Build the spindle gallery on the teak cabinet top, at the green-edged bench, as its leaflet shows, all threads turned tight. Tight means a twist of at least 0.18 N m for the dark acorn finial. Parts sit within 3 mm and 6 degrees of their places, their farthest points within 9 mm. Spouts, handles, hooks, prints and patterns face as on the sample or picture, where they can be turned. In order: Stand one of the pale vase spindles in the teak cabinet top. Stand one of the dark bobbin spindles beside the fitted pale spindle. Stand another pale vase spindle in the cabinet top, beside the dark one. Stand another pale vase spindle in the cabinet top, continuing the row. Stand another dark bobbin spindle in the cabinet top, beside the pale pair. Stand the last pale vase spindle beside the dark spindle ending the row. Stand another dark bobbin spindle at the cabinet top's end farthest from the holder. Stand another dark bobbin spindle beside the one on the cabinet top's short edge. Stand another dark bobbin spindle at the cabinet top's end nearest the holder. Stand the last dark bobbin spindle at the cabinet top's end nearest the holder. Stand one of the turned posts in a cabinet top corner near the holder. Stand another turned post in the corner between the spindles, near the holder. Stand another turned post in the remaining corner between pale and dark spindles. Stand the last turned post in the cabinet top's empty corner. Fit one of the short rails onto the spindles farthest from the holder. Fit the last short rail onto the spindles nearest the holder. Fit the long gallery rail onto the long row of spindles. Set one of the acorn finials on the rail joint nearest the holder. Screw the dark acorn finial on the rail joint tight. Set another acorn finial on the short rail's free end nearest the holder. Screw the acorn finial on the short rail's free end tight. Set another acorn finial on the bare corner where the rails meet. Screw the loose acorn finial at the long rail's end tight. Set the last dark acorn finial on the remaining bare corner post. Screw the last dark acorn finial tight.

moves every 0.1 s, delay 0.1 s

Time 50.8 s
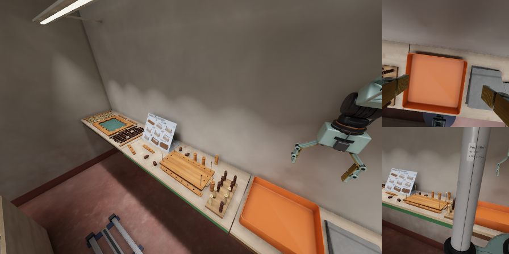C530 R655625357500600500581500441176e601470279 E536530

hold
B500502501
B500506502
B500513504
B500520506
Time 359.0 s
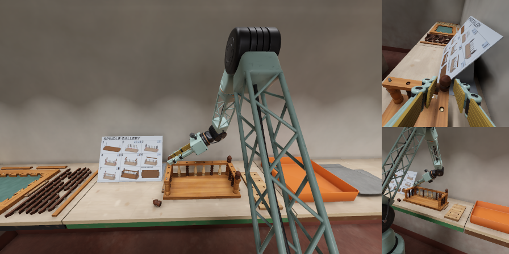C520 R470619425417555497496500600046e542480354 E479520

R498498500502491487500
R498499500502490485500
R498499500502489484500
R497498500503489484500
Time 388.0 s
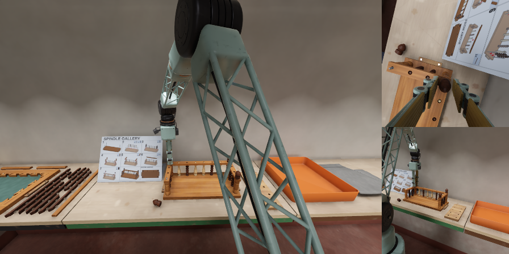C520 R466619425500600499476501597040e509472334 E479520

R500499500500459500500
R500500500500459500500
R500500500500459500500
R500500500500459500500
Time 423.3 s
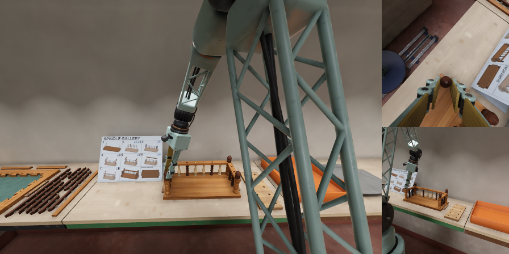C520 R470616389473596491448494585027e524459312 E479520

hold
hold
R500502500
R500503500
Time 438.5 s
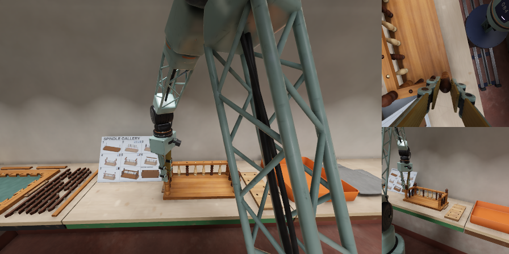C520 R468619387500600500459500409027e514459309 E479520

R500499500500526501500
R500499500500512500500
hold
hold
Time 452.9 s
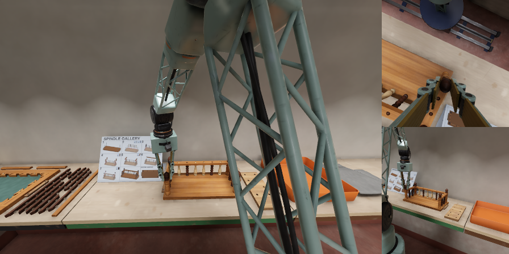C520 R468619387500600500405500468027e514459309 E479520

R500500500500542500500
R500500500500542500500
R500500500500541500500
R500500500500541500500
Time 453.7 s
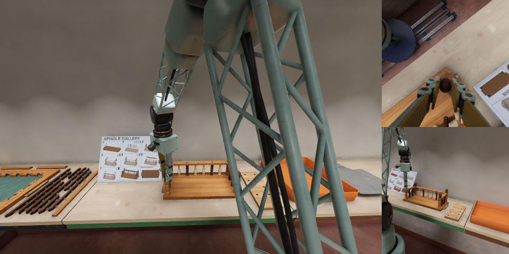C520 R468619387500600500433500574027e514459308 E479520

R501499500500542500500
R501499500500541500500
R501499500500541500500
R501499499500541500500
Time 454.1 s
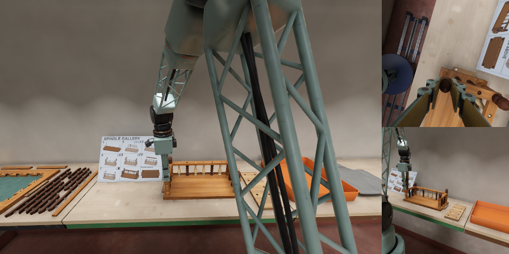C520 R468619387500600500488500599027e514459309 E479520

R501499499500542500500
R501499499500541500500
R501499499500541500500
R501499499500541500500
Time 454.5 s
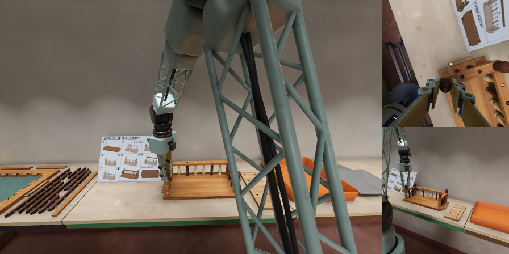C520 R467619387500600500541500591027e514459309 E479520

R501499499500542500500
R501499499500542500500
R501499499500541500500
R501499499500541500500
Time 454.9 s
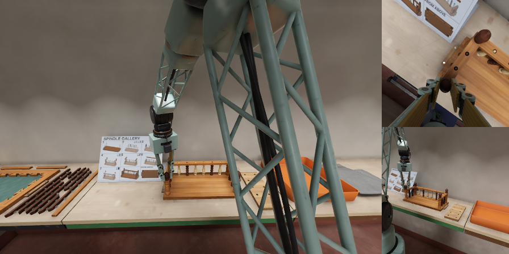C520 R467619387500600500590500544027e514459309 E479520

R501499499500541500500
R500499499500542500500
R500499499500542500500
R500499499500541501500
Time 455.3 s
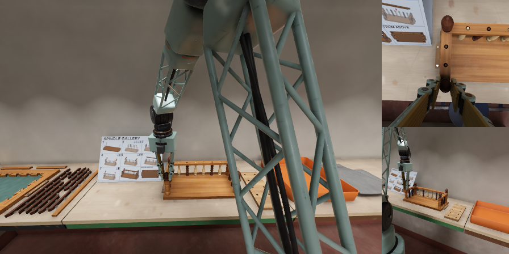C520 R468619387500600500599500484027e514459309 E479520

R500499499500541501500
R500499499500541500500
R500499499500541500500
R500499499500542500500
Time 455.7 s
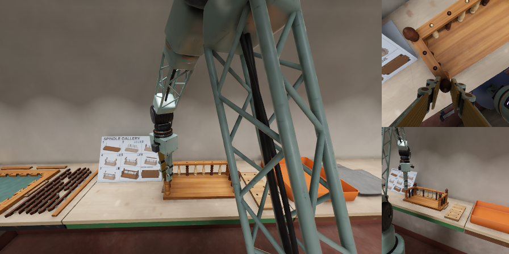C520 R468619387500600500572500431027e514459309 E479520

R500499499500541500500
R500499499500541500500
R500499499500541500500
R500499499500542500500
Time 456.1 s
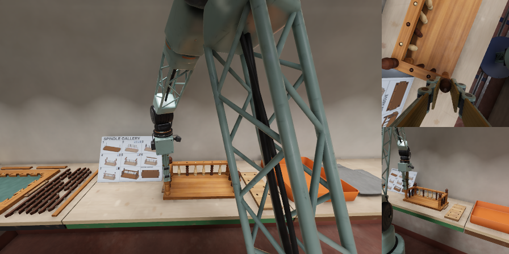C520 R468619387500600500519500402027e514459309 E479520

R500499499500542500500
R500499499500542500500
R500499500500541500500
R500499500500538500513
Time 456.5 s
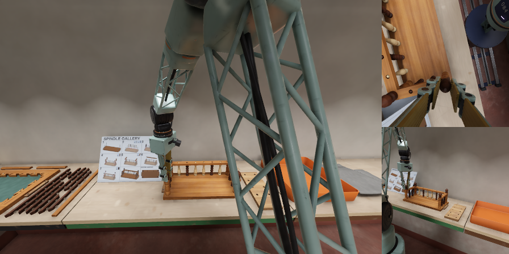C520 R468619387500600500458500409027e514459309 E479520

R500499500500526500500
R500499500500513500500
hold
hold
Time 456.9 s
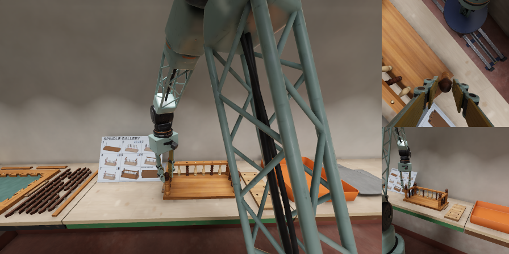C520 R468619387500600500426500433040e514459309 E479520

hold
hold
R500500500500483500500
R500500500500467500500
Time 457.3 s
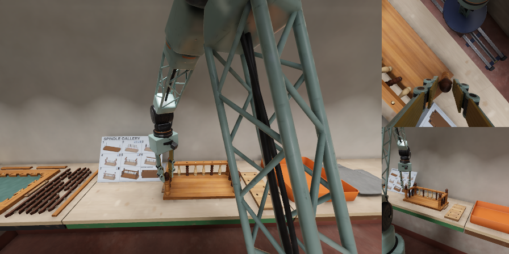C520 R468619387500600500428500431040e514459309 E479520

R500500500500460500500
R500500500500459500500
R500500500500459500500
R500500500500460500500
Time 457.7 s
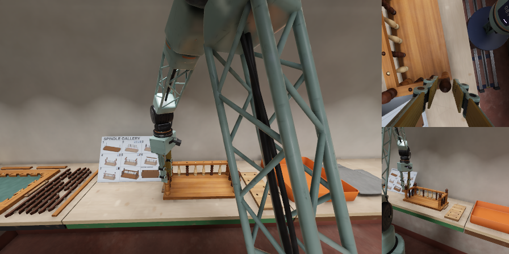C520 R468619387500600500478500402040e514459309 E479520

R500500500500460500500
R500500500500460500500
R500500500500460500500
R500500500500460500500
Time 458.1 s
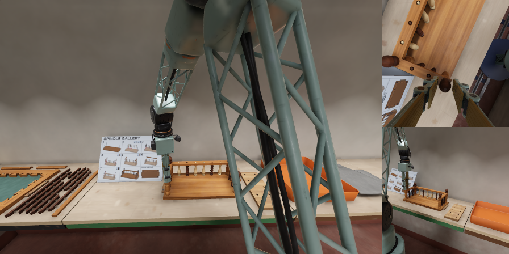C520 R468619387500600500537500407040e514459309 E479520

R500500500500460500500
R500500500500460500500
R500500500500459500500
R500500500500459500500
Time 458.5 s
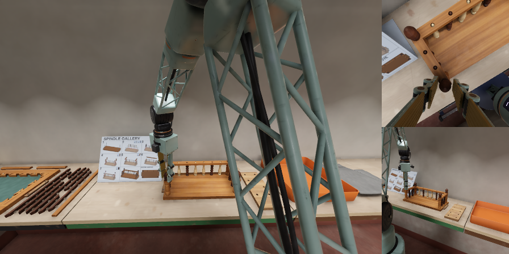C520 R468619387500600500583500444040e514459309 E479520

R500500500500460500500
R500500500500460500500
R500500500500460500500
R500500500500460500500
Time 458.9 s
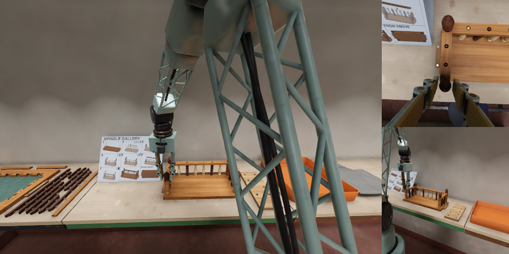C520 R468619387500600500600500501040e514459309 E479520

R500500500500460500500
R500500500500460500500
R500500500500460500500
R500500500500460500500
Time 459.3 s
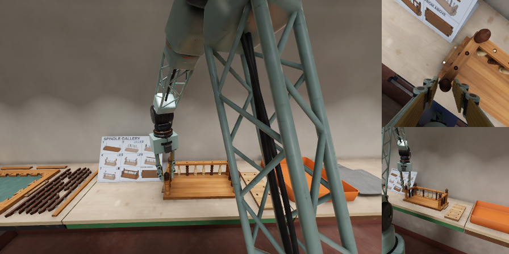C520 R468619387500600500582500557040e514459309 E479520

R500500500500460500500
R500500500500460500500
R500500500500460500500
R500500500500462500460
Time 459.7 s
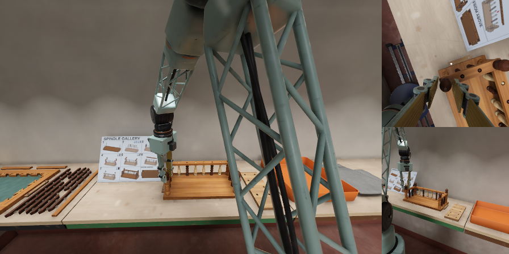C520 R468619387500600500536500593040e514459309 E479520

R500500500500474500500
R500500500500488500500
hold
hold
